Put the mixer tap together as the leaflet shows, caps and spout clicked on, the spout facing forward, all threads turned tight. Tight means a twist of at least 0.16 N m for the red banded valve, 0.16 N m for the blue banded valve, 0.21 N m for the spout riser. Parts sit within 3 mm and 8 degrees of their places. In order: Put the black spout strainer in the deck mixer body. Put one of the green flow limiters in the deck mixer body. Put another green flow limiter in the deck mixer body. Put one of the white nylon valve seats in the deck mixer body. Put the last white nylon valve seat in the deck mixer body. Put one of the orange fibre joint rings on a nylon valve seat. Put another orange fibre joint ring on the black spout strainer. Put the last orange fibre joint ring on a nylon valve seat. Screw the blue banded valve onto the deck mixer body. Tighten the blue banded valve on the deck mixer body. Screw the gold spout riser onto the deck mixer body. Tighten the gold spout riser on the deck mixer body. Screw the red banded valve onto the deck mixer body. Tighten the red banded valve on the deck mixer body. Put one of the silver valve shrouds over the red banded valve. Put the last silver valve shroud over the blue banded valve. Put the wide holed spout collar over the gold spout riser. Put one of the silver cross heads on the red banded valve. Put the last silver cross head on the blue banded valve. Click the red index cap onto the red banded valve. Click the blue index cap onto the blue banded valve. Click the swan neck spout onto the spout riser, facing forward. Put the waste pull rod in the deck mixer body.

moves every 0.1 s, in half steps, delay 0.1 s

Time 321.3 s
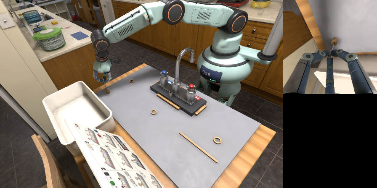C542 R429620427477596517485514402009t500488646i511506646m488507646e526546441

R562486473488560494500
R573488469488564494500
R577490467490566494500
R577490469494566492500
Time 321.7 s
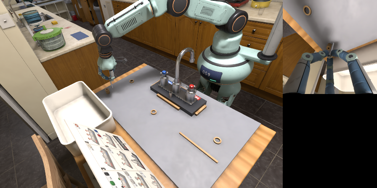C542 R443617421488598516444507417009t500488646i511506646m488507646e531535438

R575492471496566490500
R573492471498566492500
R573492471500566492500
R573492471502566492500
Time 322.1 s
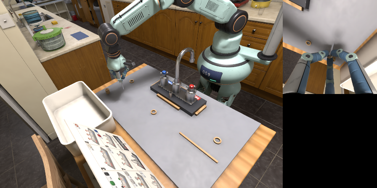C542 R460615414501599517411508455009t500488646i511506646m488507646e537528435

R572494473506566492500
R573494471508564492500
R564492473508558494500
R558494475510552494500
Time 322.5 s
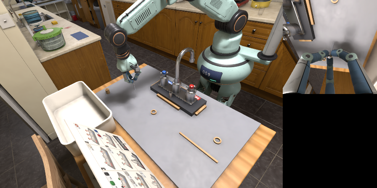C542 R476613407514598517401514503009t500488646i511506646m488507646e542523432

R544496481510546494500
R532498485508538496500
R516500492506524498500
Rm509493495
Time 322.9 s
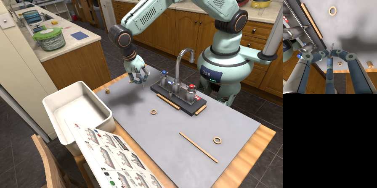C542 R485612403522596518408515536009t500488646i511506646m488507646e543523430

R500500500
hold
R504500500
R522500496
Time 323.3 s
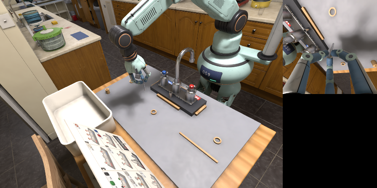C542 R485612403523596518408515536009t500488646i511506646m488506646e543523430

R544500491
R564500485
R576500483498500502500
R584502489498500504500
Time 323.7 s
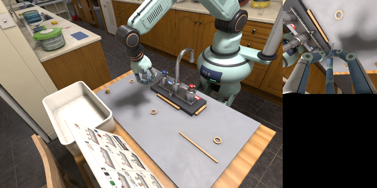C542 R498613400522596518408514536009t500488646i511506646m488506646e551514430

R586504495498500504500
R578502493
R566500493498500502500
R550504499
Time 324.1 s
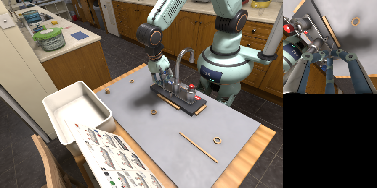C542 R514613399519597517407512536009t500488646i511506646m488506646e562505432

R536506505
R518504504
hold
hold
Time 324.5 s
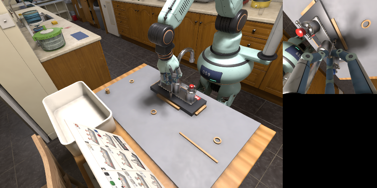C542 R520614399519597516407512536009t500488646i511506646m488506646e564503432

hold
R500502500
R498506500
R496506500
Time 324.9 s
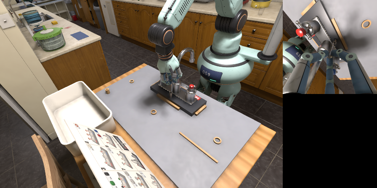C542 R520615399519597516407512536009t500488646i511506646m488506646e564504432

R496506500
R498504500
hold
hold
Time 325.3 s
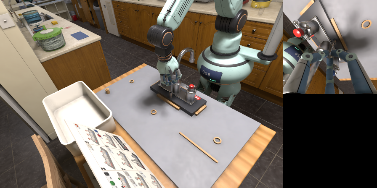C542 R520616399519597516407512536009t500488646i511506646m488506646e563504432

R500502500
hold
R500504500
R500504500
R500504500
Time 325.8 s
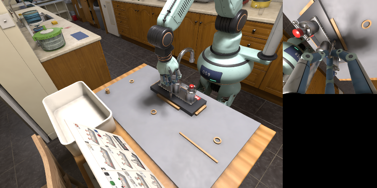C542 R520617399519597516407512536009t500488646i511506646m488506646e563504431

hold
R500502500
R500504500
R500504500
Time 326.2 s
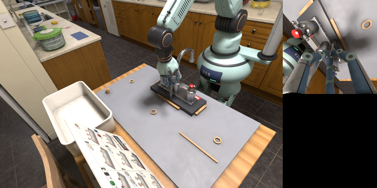C542 R520617399519597516407512536009t500488646i511506646m488506646e563505431

R500504500
hold
R500502500
R500506500
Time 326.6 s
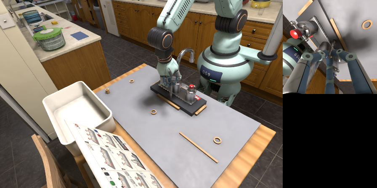C542 R520618399519597516407512536009t500488646i511506646m488506646e562505431

R500508500
R500510500
R500510500
R500510500
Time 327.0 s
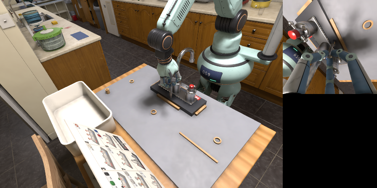C542 R520620399519597517407512536009t500488646i511506646m488506646e562506430

R500510500
R500510500
R500508500
R500510500
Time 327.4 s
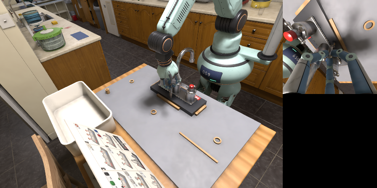C542 R520622399519597516407512536009t500488646i511506646m488506646e561507430

R500510500
R500508500
hold
hold
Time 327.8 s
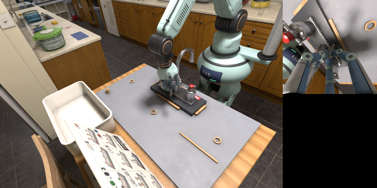C542 R520624399519597516407512536009t500488646i511506646m488506646e560507429

hold
Rt500504498i496497497m505497497
R500498500t500501500i499500500m501500500
R500496500t500498500i502501500m498501500
R498494498t500496500i503502500m496502500
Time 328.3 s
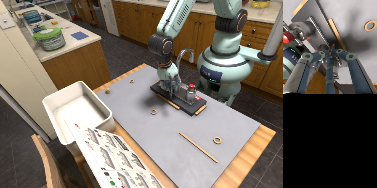C542 R520624399519597516407512536011t500487646i512506646m487507646e561507429

R492484494i503502500
R486474488t500497500i503502500m498501500
R478464482t500498500
R472460476
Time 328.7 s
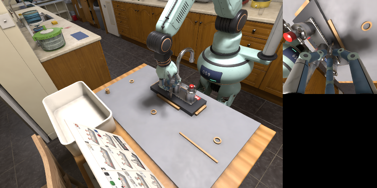C542 R517618397519597516407512536019t500482646i515508646m484509646e561507430

R470462473t500499500i501501500
R472470476m499501500
R484482486
hold
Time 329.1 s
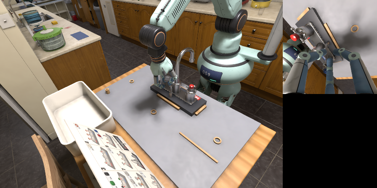C542 R511612392519597516407512536021t500482646i516509646m484509646e559509428

R500500500
hold
R498498498500500502500t500493500i506504500m495503500
R488486492496500506500t500481500i516509500m484509500
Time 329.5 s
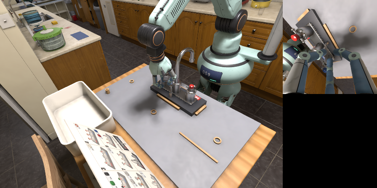C542 R511611392519597516407512536022t500481646i516509646m483510646e559509428

R480472484492500510500t500477500i520512500m480511500
R472458478488500514500m485509500
R468452473486500516500i508505500
R468456475486500514500
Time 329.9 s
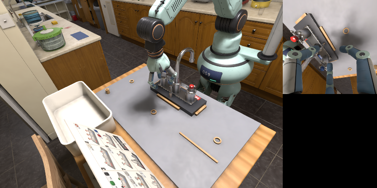C542 R506604388511599510407506535066t500458646i535521646m465520646e562506430

R470460477488500514500
R476468482490500512500
R482474486492500508500
R490486492496500504500
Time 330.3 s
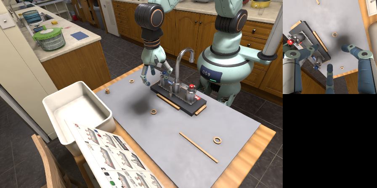C542 R500596383501600501406501535069t500457646i537521646m463521646e564504432

hold
hold
hold
hold
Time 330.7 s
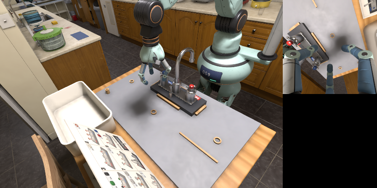C542 R499595382500600500406500535069t500457646i537521646m463522646e564504432

hold
hold
hold
hold
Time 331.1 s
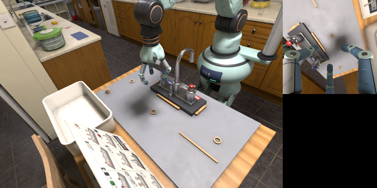C542 R499595382500600500406500535069t500457646i537521646m463522646e564504432

hold
